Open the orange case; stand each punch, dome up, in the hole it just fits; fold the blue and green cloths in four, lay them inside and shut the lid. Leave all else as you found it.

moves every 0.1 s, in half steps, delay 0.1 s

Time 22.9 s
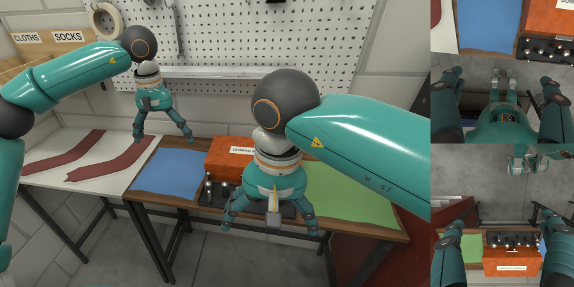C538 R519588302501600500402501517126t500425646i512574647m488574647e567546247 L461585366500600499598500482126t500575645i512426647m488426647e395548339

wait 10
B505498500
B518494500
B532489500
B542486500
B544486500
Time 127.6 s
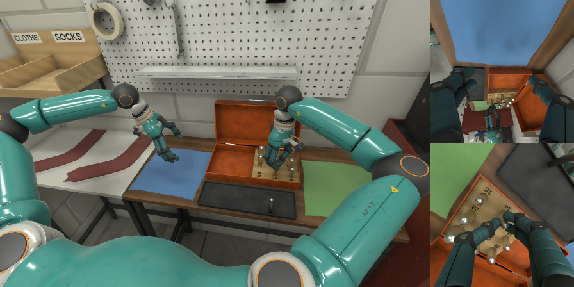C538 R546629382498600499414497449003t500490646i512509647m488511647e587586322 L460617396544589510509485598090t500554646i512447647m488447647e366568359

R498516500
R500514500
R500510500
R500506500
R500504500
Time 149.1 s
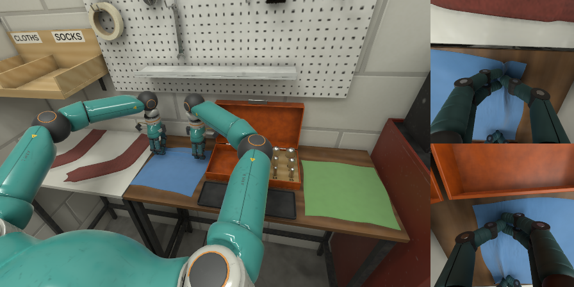C538 R478646418500600500476500403000t500497642i512507644m488506644e521595358 L435646428500600500524500597000t500505642i512493644m488493645e378580379

Rt500497504i500500503m500500503
Rt500502502m500498502
Rt500503501i500497501m500497501 Lm500508497
Rt500505500i500496500m500495500
Ri500495500m500495500
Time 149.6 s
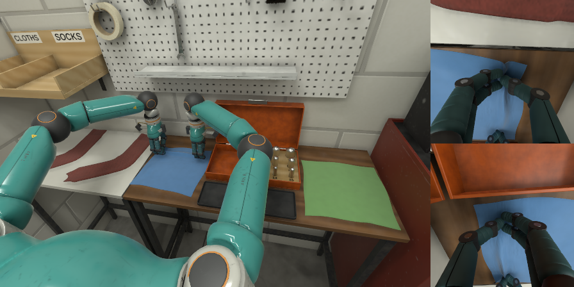C538 R478645418500600500476500403000t500495646i512506647m488505647e521595358 L435645428500600500524500597000t500505642i512493644m488494645e378580379

Ri500495500
Rt500508496i500495497m500494497
Rt500514493i500490495m500489495
Rt500519490i500487494m500486493
Ri500488494
hold
Rt500516491
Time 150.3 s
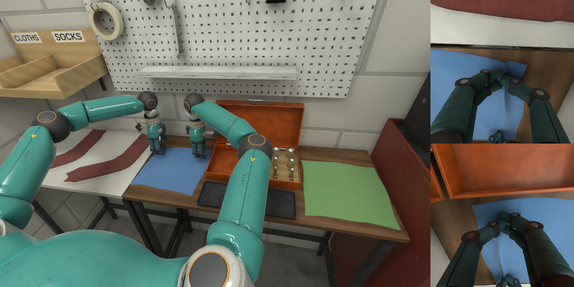C538 R478645418500600500476500403000t500499645i512502646m488501646e521595358 L434645428500600500524500597000t500505642i512493644m488494645e378580379

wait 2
R502496500
R502490502t500515491
R500486506498500500500t500505495i500497497m500497497
R500486508496500500500t500487500i500513500m500513500
R501490512496498500500t500480500i500520500m500523500
R501496514496500502500t500475502i500518501m500520501
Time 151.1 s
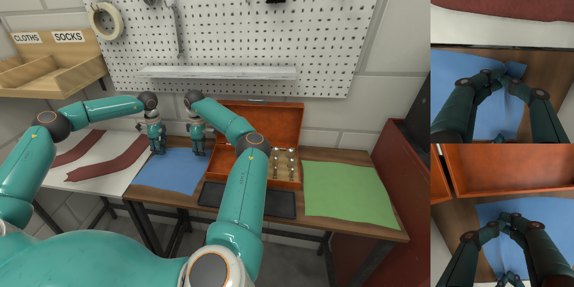C538 R479642420500600498476498403000t500494644i512507645m488506646e518593359 L434645428500600500524500597000t500505642i512493644m488494645e378580379

R500500510t500482501i500516501m500517501
hold
Rm500505500
hold
hold
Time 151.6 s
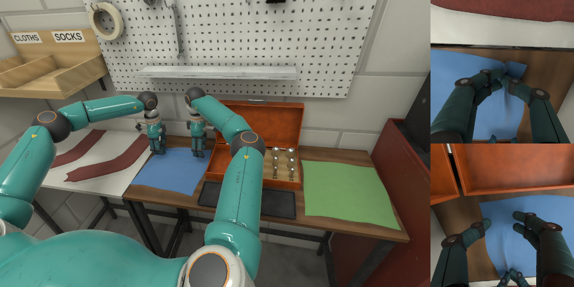C538 R479642421499600497476497403038t500472646i512527647m488527647e517593359 L435645428500600500524500597000t500505642i512493644m488494645e378580379

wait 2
R500508500
R500516500
R500516502
R500512502
R500510500
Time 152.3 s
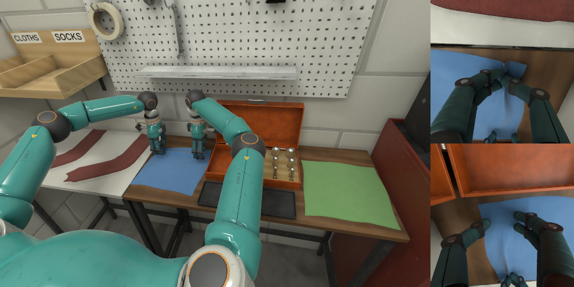C538 R479645421499600497475497403037t500472645i512527647m488527647e517595359 L435645428500600500524500597000t500505642i512493644m488494645e378580379

R500510500
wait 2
Ri500499500
Rt500505499i500495499m500495499
Rt500510498i500491498m500491498
Rt500514496i500489497m500489497
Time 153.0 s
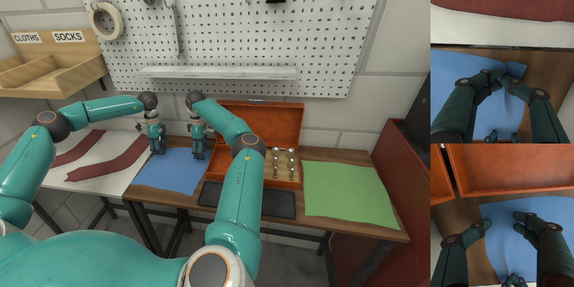C538 R479645422499600498475498403030t500476644i512523646m488523646e517595359 L434646428500600500524500597000t500505642i512493644m488494645e378580379

Rt500513496i500490497m500490497
Rt500510497i500492498m500492498
Rt500503500i500496500m500496500
Rt500498502i500499501m500500501
Ri500501502m500501502
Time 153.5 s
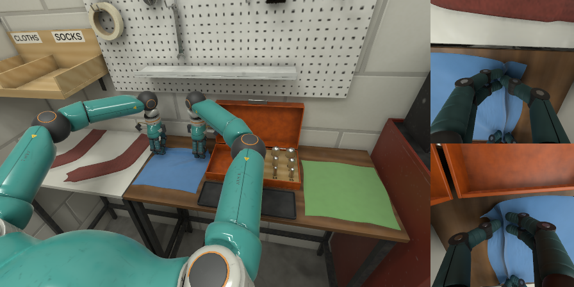C538 R479646421499600497476497403007t500488641i512513644m488513644e517595359 L434645428500600500524500597000t500505642i512493644m488494645e378580379

R500502500t500496503i500502502m500502502
Rt500500501i500499500m500498500
Rt500503500i500497500m500497500
Rt500504499i500496499m500496499
Rt500509497i500492498m500493498
Rt500509497i500492498m500492498
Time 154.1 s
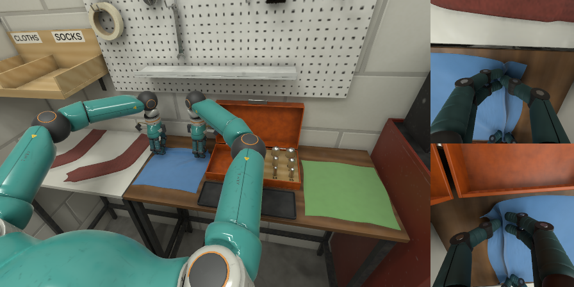C538 R478646421499600497476497403005t500490642i512511644m488511645e517595359 L434645428500600500524500597000t500505642i512493644m488494645e378580379

Rm500493498
Rt500508497i500493498m500493498
Ri500492498
hold
Ri500492497m500493497
Rt500509496i500492497
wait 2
R498490494510500498500 L498490496508500500500
R497474486520500495500 L497474488514500497500
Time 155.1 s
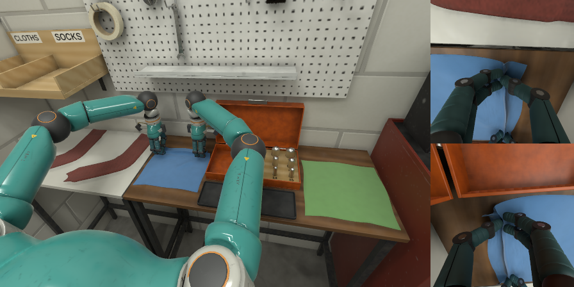C538 R478645421499600498475498403000t500492642i512509645m488508644e519595359 L434645427500600500524499597000t500505642i512493644m488494645e377579379

R497468480522500495500m500493497 L497468482516500495500
R495470478520500495500t500508497i500492497m500493498 L495470482518500495500
R495474478518500495500 L495476480518500495500
R495476474516500495500 L495476476516500495500
R493478470516500497500t500509496i500492497m500492497 L493478474516500495500
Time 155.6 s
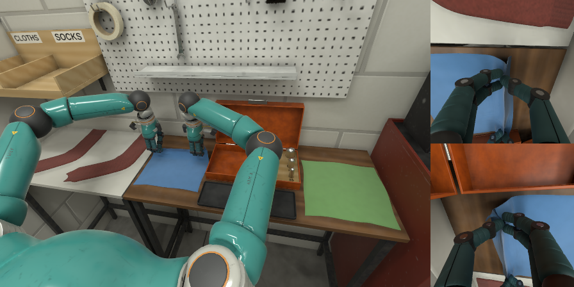C538 R477638416504598517476518405000t500494642i512507645m488507645e529590355 L433638423504598517524482596000t500505642i512493644m488494645e366571375

R493480470516500497500i500491497 L493480474516500495500
R492484468516500495500 L493486472516500497500
R492488466516500495500i500491496m500492497e521484487 L493488470516500497500
R494492464516500497500t500510496e519484487 L492490468516500495500
R492494464516500497500i500491496 L494492468516500495500
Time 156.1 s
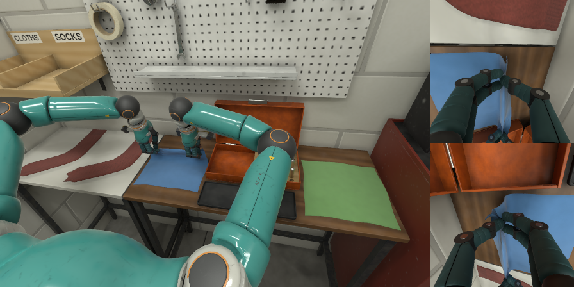C538 R475633408508594533477534409000t500494643i512507645m488507645e535586351 L432633416508594532523467591000t500505642i512493644m488494645e357566370

R492496464516500495500m500491496 L492496468516500495500
R492500466516500495500t500510495i500490496 L493500470516500495500
R492504466516500495500 L493504470516500495500
R494508466516500495500 L493508470516500497500e483492489
R494512466516500495500 L493512470516500497500
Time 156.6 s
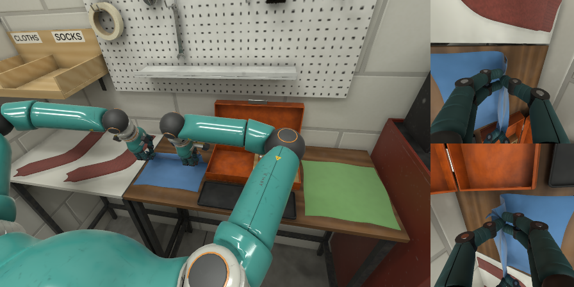C538 R473633399512587547479549415000t500494643i512507646m488507645e538586349 L430633408512587547521452585000t500505642i512493644m488494645e350564367

R492514468516500495500t500511495 L495514472516500497500
R493516472516500497500 L493516474518500495500
R495520474514500497500 L493520476516500495500
R495522476512500495500m500490496 L495522480512500497500
R495522478508500498500 L497522482508500498500
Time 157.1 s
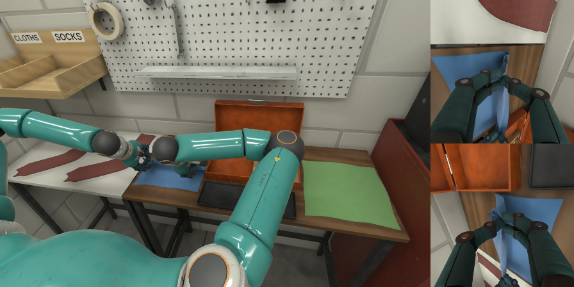C538 R472637391515579560481562424000t500495643i512507646m488507645e537588350 L428637401515579560519438576000t500505642i512493644m488494645e348567367

R497524482 L497524486
R497524486i500489495 L495524488502500500500
L498514492
R500506498
hold
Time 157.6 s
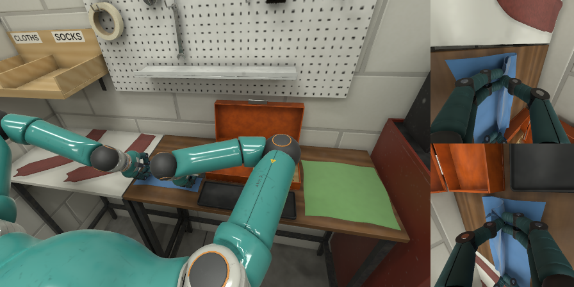C538 R471642387515577562481564425000t500494643i512507646m488507645e536591351 L427642398516576563518435574000t500505642i512493644m488494645e349569368

hold
R502500502486500503500 L500502504486500505500e504486496
R502498504472500505500 L500502504472500507500
R502496506468500508500e508488494 L500498504466500510500
R500498506468500508500 L500498506466500510500
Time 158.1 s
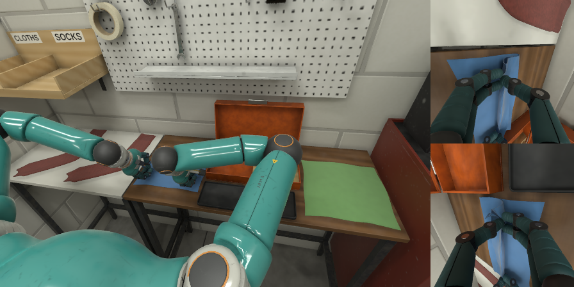C538 R471642388513585551480553417000t500494643i512507646m488507645e538590350 L427642398513585552521447582000t500505642i512493644m488494645e350567367

R500498506466500510500 L500498506466500508500
R502498504466500510500 L500498504466500508500e514496507
R502500504466500508500 L500500504466500508500
R502500506468500508500 L500502504466500508500
R500502506466500508500 L498504504466498510500
